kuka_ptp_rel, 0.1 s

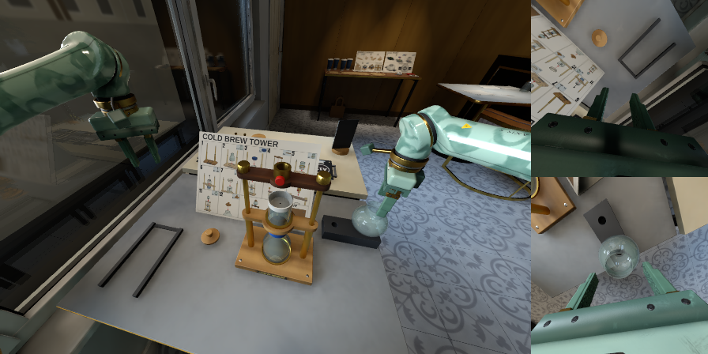R joints 113 27 -103 72 -111 102 113, 622 -182 175, -1 -1 -100, 98 -20 -1, 79. L joints 125 73 -93 99 149 -134 -66, 478 431 283, 0 0 -100, -60 80 0, 38. Torso joints 211. Base. Head 17 39. Camera 206 26 535, 74 23 -63, 30 -95 0

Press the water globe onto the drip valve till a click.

R: PTP_REL {A1 -0.62, A2 -0.54, A3 0.02, A4 -0.60, A5 -0.10, A6 -0.50, A7 0.21}
